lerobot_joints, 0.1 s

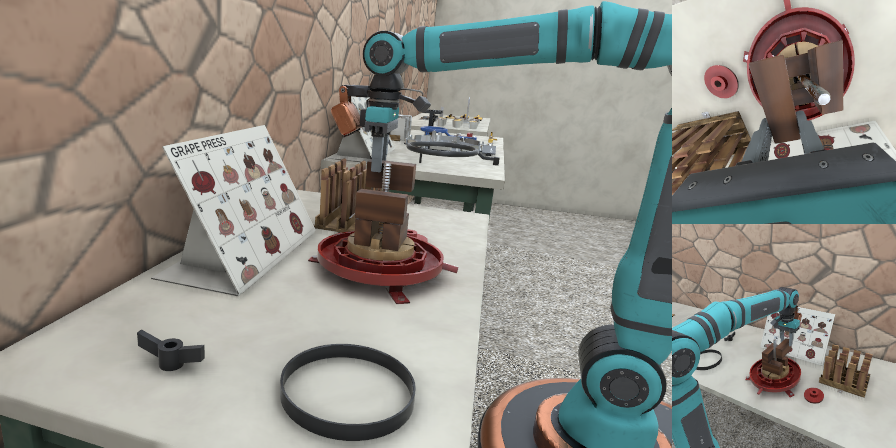R joints 10 -7 104 0 82 -5, 581 -96 223, 0 0 -100, 10 99 0, 34. Base. Camera 465 961 418, 18 -94 -30, -98 -20 5
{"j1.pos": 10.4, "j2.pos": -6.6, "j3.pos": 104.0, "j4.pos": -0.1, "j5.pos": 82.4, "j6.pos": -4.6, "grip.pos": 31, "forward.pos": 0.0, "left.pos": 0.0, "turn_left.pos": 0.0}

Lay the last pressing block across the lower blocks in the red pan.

{"j1.pos": 9.2, "j2.pos": -6.5, "j3.pos": 107.6, "j4.pos": 0.0, "j5.pos": 78.6, "j6.pos": -3.4, "grip.pos": 0, "forward.pos": 0.0, "left.pos": 0.0, "turn_left.pos": 0.0}
